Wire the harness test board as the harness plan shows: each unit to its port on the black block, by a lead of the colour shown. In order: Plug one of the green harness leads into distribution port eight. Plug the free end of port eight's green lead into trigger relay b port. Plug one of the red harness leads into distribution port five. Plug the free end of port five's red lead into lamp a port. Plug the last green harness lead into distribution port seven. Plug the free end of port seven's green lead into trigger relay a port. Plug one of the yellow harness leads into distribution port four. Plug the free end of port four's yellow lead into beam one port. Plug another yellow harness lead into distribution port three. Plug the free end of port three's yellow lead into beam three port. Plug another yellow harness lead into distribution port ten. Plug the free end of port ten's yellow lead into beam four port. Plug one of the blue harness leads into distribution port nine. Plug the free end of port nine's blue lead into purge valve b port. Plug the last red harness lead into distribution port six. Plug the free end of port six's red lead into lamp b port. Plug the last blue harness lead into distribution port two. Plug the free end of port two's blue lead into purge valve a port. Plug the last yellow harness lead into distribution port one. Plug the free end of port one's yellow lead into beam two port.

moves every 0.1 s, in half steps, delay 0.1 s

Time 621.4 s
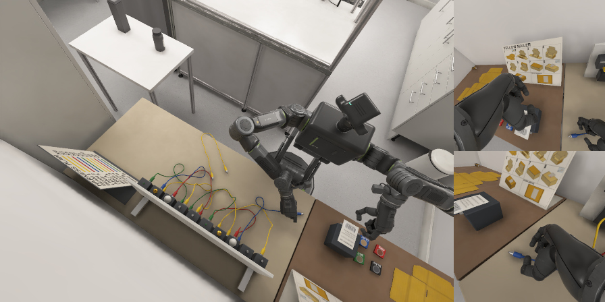C564 R609771300553585495490500401012t517528607i517566608m506544574r490541566l478539560e533710382 L638701277472596498493500600012t517472607i517434608m506457574r490460566l479461559e724680295

R517518500
R528532497
R533540497500498500500
R528542497
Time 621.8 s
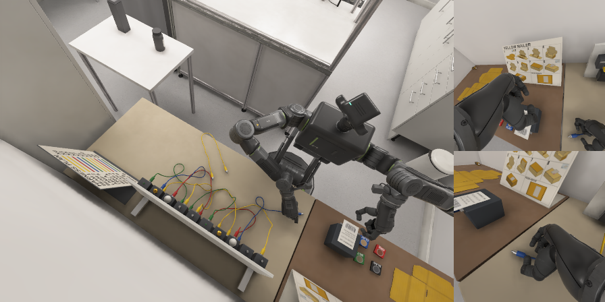C564 R613776300553585495490500400012t517528607i517566608m506544574r490541566l478539560e534714378 L638701277472596498493500600012t517472607i517434608m506457574r490460566l479461559e724680295

R522538499
R513528500
hold
R501502503
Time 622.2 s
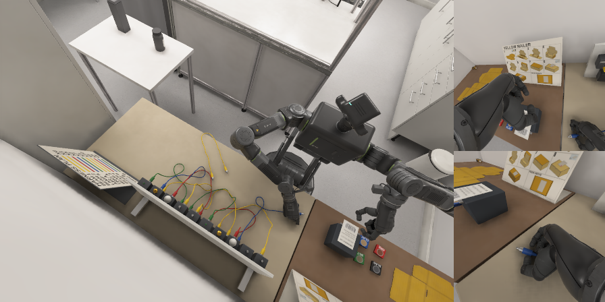C564 R616782299553585495491500400012t518528606i517566608m506544574r490541566l478539560e535720376 L638701277472596498493500600012t517472607i517434608m506457574r490460566l479461559e724680295

hold
hold
hold
R499498502
R499496502
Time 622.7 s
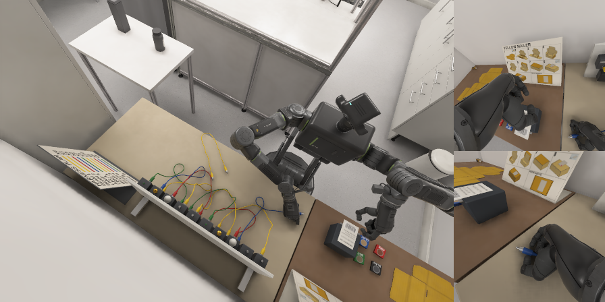C564 R616782299553585495491500400012t518528606i517566608m506544574r490541566l478539560e535720376 L638701277472596498493500600012t517472607i517434608m506457574r490460566l479461559e724680295

Rt499499500
hold
hold
Rt501505500i501495500
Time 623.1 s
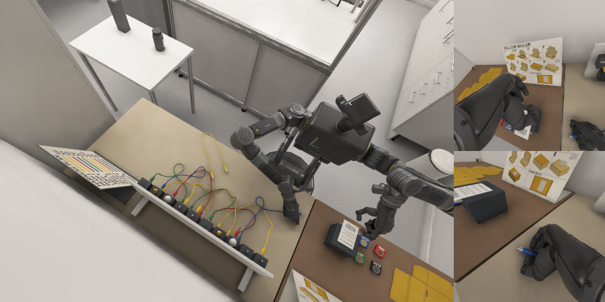C564 R616782299553585495491500400012t517527606i517566608m506544574r490541566l478539560e535720376 L638701277472596498493500600012t517472607i517434608m506457574r490460566l479461559e724680295

Rt501505500
Ri501495500
Rt500502500i500495500
Ri500495500
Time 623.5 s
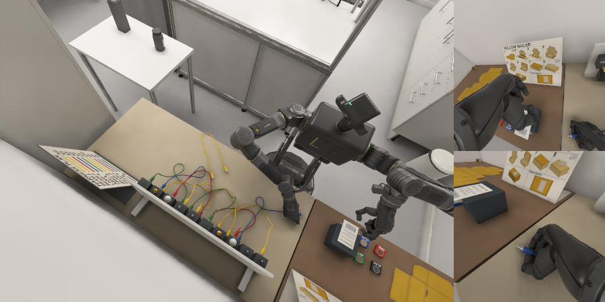C564 R616782299553585495491500400005t518532607i518561608m506544574r490541566l478539560e535720376 L638701277472596498493500600012t517472607i517434608m506457574r490460566l479461559e724680295

Rt500502500i501495500
Rt500502498i501496498
Rt501511494i502489493m500500498r500500497l501500498
Rt502519489i503483488m500500497
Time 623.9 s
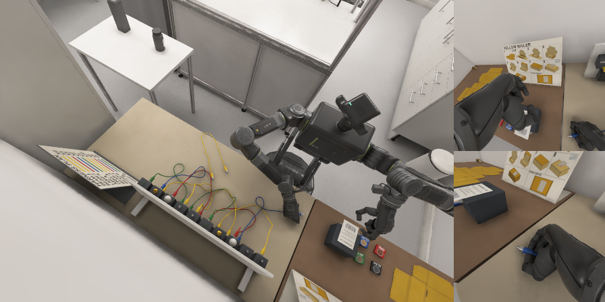C564 R616781299553585495491500400003t517532606i519557608m506544574r490541566l478539560e535720376 L638701277472596498493500600012t517472607i517434608m506457574r490460566l479461559e724680295

Rt502520489i504482488m500500497r500500497l501500497
R502494501m500500497r500500497l501500497
R502486501m500500497
R502476501m500500497r500500497l500500498
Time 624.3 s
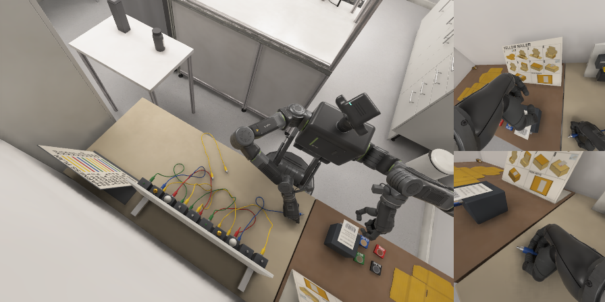C564 R616781299553585495491500400001t517534606i519557608m507544570r490541562l479539556e535719376 L638701277472596498493500600012t517472607i517434608m506457574r490460566l479461559e724680295

R501468503m500500497r500500497l500500498e501472503
R501464503e501468503
R501464503m500500497r499501497l500501498e504470501
R501474503e501478503
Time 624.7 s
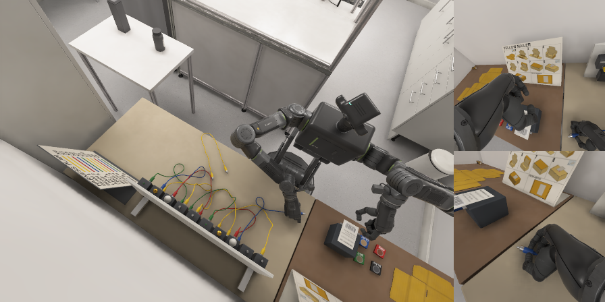C564 R616776299553585495490500400001t517535606i519557608m507544567r491540559l479539554e535714376 L638701277472596498493500600012t517472607i517434608m506457574r490460566l479461559e724680295

R499482502m500500497l500501498
R499492502
Rm500501498r500501499l500501499
hold
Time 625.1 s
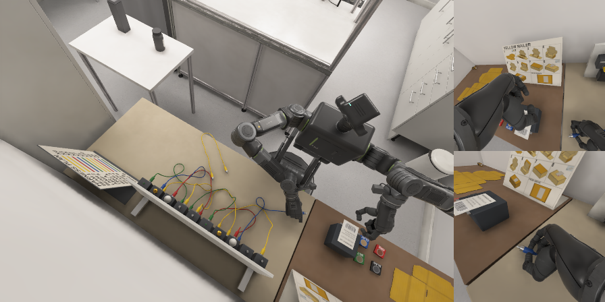C564 R616773299553585495491500400001t517535606i519557608m507544563r490541557l478541552e535712377 L638701277472596498493500600012t517472607i517434608m506457574r490460566l479461559e724680295

hold
Rr500501499
R499496504500502500500
R486492504500510500500
R472484503502520501500
R456478504504530501500
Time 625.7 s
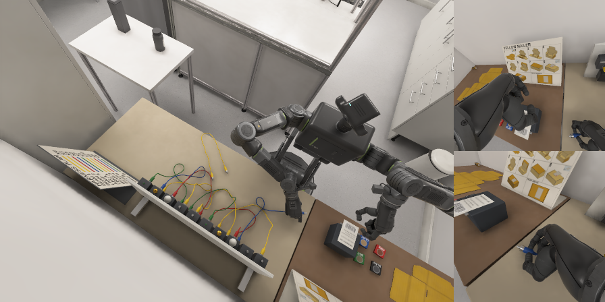C564 R614772299552585492485500401001t517535606i519557608m507545563r490543556l478542551e534712378 L638701277472596498493500600012t517472607i517434608m506457574r490460566l479461559e724680295

R447472505504536501500
R440470507503540503500
R437468506503542503500
R439470506505542504500
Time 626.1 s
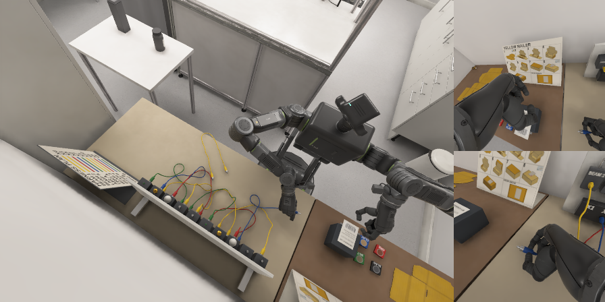C564 R603767299548586482461502408001t517535606i519557608m507545563r490543556l478542551e532710384 L638701277472596498493500600012t517472607i517434608m506457574r490460566l479461559e724680295

R439470504506542502500e497474520
R441470505506542502500
R441470505505542504500
R441472505505542504500
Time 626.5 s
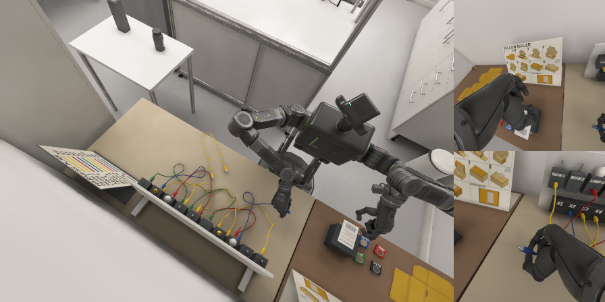C564 R591762300540587472437505423001t517535606i519557608m507545563r490543556l478542551e531706388 L638701277472596498493500600012t517472607i517434608m506457574r490460566l479461559e724680295

R442470503505542504500
R440472503506542502500
R439472504506542502500
R439474504506542502500
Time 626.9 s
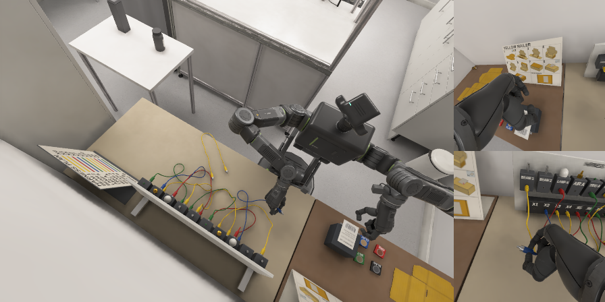C564 R579757300531589466418506443001t517535606i519557608m507545563r490543556l478542551e532703389 L638701277472596498493500600012t517472607i517434608m506457574r490460566l479461559e724680295

R439474504504544501500
R440476503504544499500e510476497
R438478502504542499500
R438478502506542500500
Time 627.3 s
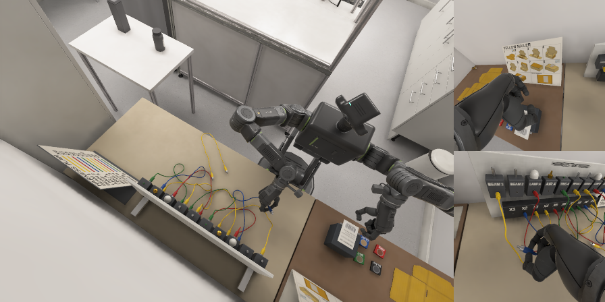C564 R567752300520590461405508468001t517535606i519557608m507545563r490543556l478542551e533699389 L638701277472596498493500600012t517472607i517434608m506457574r490460566l479461559e724680295

R437480504506542500500
R437480504504542499500
R437482504504542499500
R437482504504542499500
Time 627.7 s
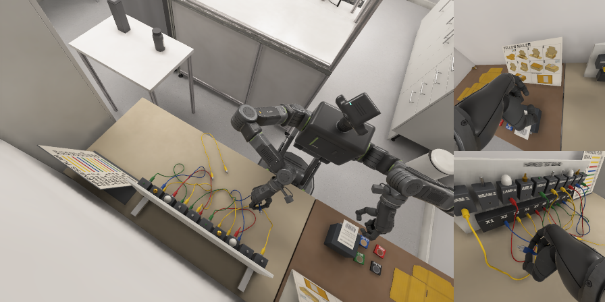C564 R554749300510591460401509495001t517535606i519557608m507545563r490543556l478542551e534697388 L638701277472596498493500600012t517472607i517434608m506457574r490460566l479461559e724680295

R438484502505542498500
R436484501505542498500
R436484501505542498500
R436484501504542499500
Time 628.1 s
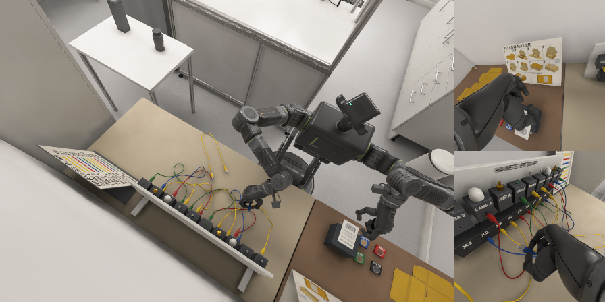C564 R542746300501592462403511523001t517535606i519557608m507545563r490543556l478542551e536696385 L638701277472596498493500600012t517472607i517434608m506457574r490460566l479461559e724680295

R436486501504542499500
R434494494503542499500
R436500482503538499500
R437506455503526499500
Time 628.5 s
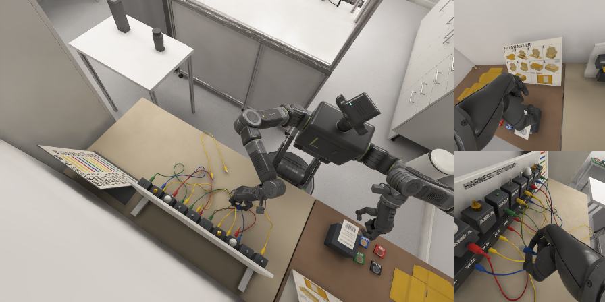C564 R529745299492593465413511548001t517535606i519557608m507545563r490543556l478542551e538697380 L638701277472596498493500600012t517472607i517434608m506457574r490460566l479461559e724680295

R445506432
R456504432500504500500
R468498447
R483496471
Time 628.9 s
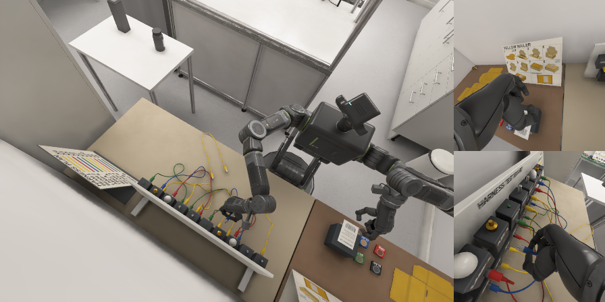C564 R520747287491594467417511554001t517535606i519557608m507545563r490543556l478542551e545700368 L638701277473596498493500600012t517472607i517434608m506457574r490460566l479461559e724680295

R493496489
R498496499
hold
R500498500
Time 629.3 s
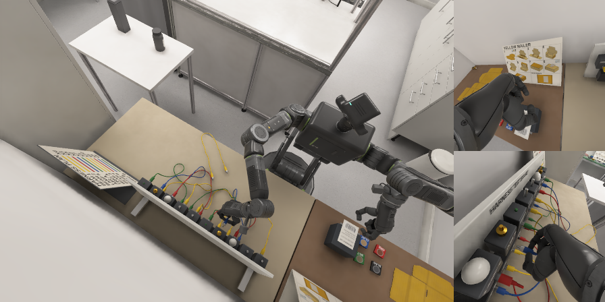C564 R518746285490594466416511554001t517535606i519557608m507545563r490543556l478542551e546700367 L638701277472596498493500600012t517472607i517434608m506457574r490460566l479461559e725680295

hold
hold
hold
R498496499
R494494494
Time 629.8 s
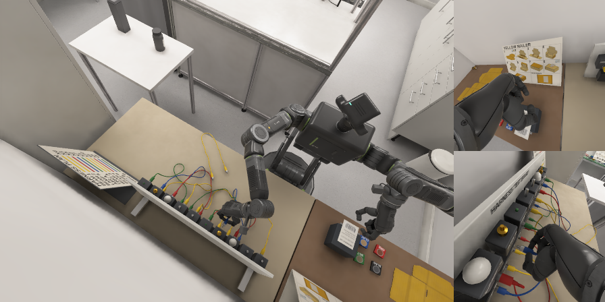C564 R518746285490594466416511554001t517535606i519557608m507545563r490543556l478542551e546701367 L638701277472596498493500600012t517472607i517434608m506457574r490460566l479461559e724680295

R491496489499500502500
R492496487
R494498487
R495496490
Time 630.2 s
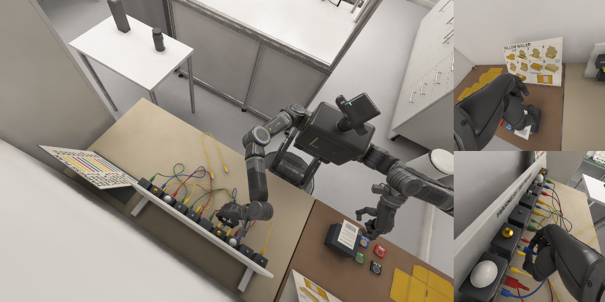C564 R517746282490594466416510554001t517535606i519557608m507545563r490543556l478542551e548701364 L638701277472596498493500600012t517472607i517434608m506457574r490460566l479461559e724680295

R496496492
hold
R499498497
hold
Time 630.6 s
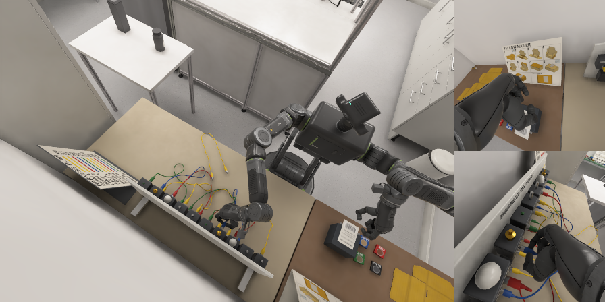C564 R516746282490594466416510554001t516535606i518557608m507545563r490543556l478542551e549702363 L638701278472596498493500600012t517472607i517434608m506457574r490460566l479461559e724680295

hold
R498498495500498500500
R496498492
R496498488
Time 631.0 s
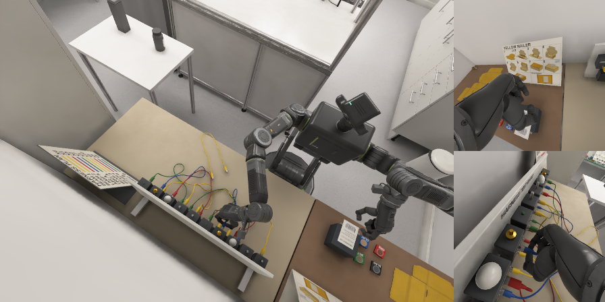C564 R516746281490594466416510553001t516535606i518557608m507545563r490543556l478542551e549702362 L638701278472596498493500600012t517472607i517434608m506457574r490460566l479461559e724680295

R494498485
R493498485
R493498485
hold
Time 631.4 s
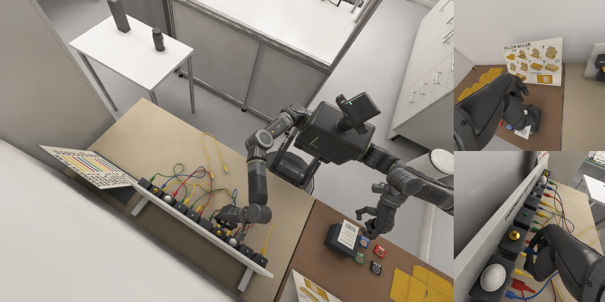C564 R515746280490594466416510553001t515535605i518557608m507545563r490543556l478542551e551703361 L638701278472596498493500600012t517472607i517434608m506457574r490460566l479461559e724680295

hold
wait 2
R499498496t502509495i502490494
R501498498t500499500i500499500
R501498503i500501500
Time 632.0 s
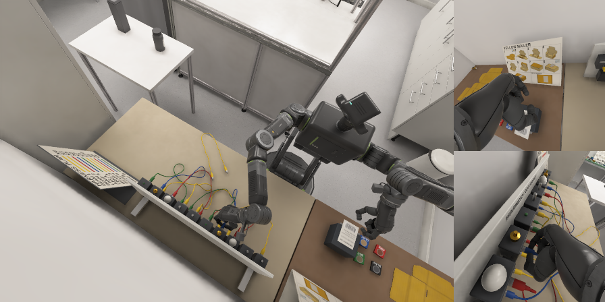C564 R515746280490593466416510553001t515535605i518558608m507545563r490543556l478542551e550703361 L638701278472596498493500600012t517472607i517434608m506457574r490460566l479461559e724680295

R502498505t500498500i500501500
Rt500498500i500501499
R504494508t500497500i500502500
R512478521500498500500t501492501i499507500m500499504r500500503l500499501
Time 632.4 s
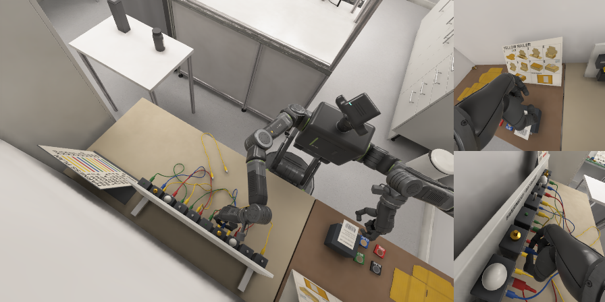C564 R515746280490593466416510553004t515533605i518560608m507545563r490543556l478542551e549702362 L638701277472596498493500600012t517472607i517434608m506457574r490460566l479461559e724680295

R522460539499496502500t502494501i499508500m500499506r500499504l501498505
R533456569497490501500t502498501i499505500m500500506r500498507l500499504
R540468592497486501500i500501500m500500506l500499503e447460600
R533488613495478502500t501501500i500499500m500500506r500501503l500500502e437472622
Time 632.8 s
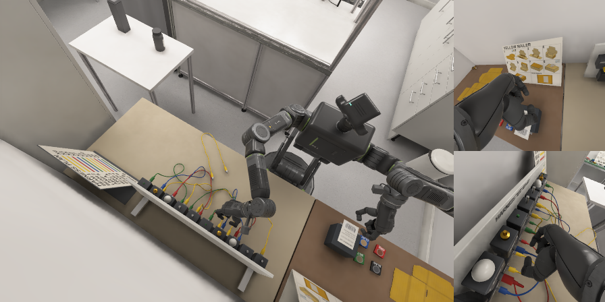C564 R520740288490593465414510549013t516527606i517567608m507544569r490541562l478540555e542696374 L639701277472596498493500600012t517472607i517434608m506457574r490460566l479461559e725680295

R520506621494472504500r500500502e436492637
R501524625494468504500r500500502l501500502e435522647
R491530624495466502500e445536654
R486534622493466502500r500500502l500500502e457550655
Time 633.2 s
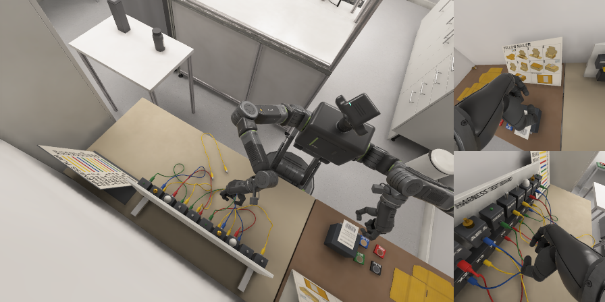C564 R523742310494591460406508533012t517528606i517566608m507544574r490541565l479540557e530697402 L638701277472596498493500600012t517472607i517434608m506457574r490460566l479461559e724680295

R486536622492464504500r500499501e471560664
R486536620492464504500e488570663
R486536620492464506500
R487534618492466506500l501499501
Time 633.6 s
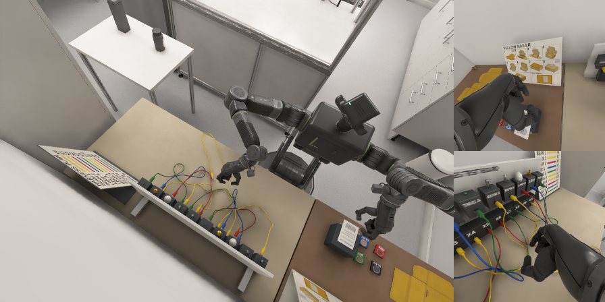C564 R520749333502589454401507510012t517528606i517566608m507544574r490540566l478540559e527710433 L638701278472596498493500600012t517472607i517434608m506457574r490460566l479461559e724680295

R486536620492466506500
R486536620492466504500
R486540616492464504500
R491554599492464504500e597602618
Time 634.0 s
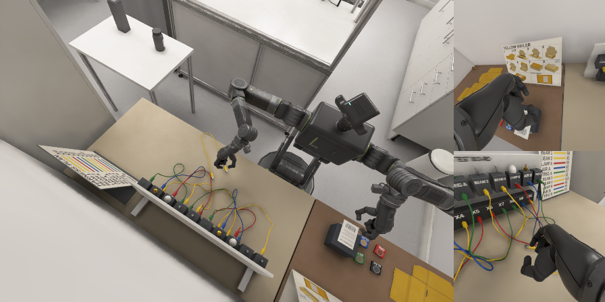C564 R517756355510586451401504487012t517528606i517566608m507544574r490540566l479539560e538731463 L638701278472596498493500600012t517472607i517434608m506457574r490460566l479461559e724680295

R495570576494468506500e593584593
R502568537494476504500
R507556504497486501500
R508534490500494500500
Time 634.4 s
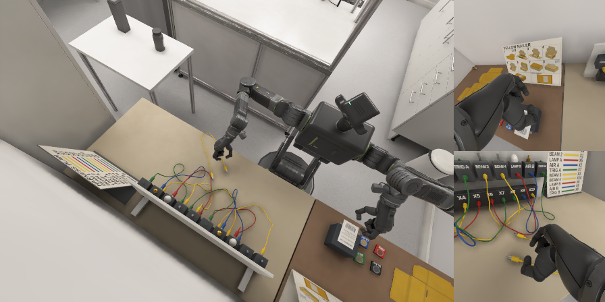C564 R517768367517585449405500468012t517528606i517566608m507544574r490540566l479539560e551741475 L638700278472596498493500600012t517472607i517434608m506457574r490460566l479461559e724680295

R503514491
R501502496
hold
R502498501
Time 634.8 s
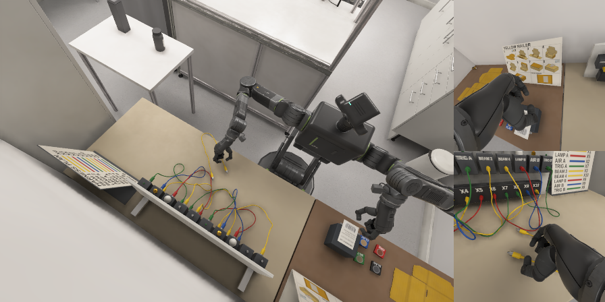C564 R517771366518585450406500467012t517528606i517566608m507544574r490540566l479539560e550741475 L638701278473596498493500600012t517472607i517434608m506457574r490460566l479461559e724680295

hold
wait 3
R501498496
hold
hold
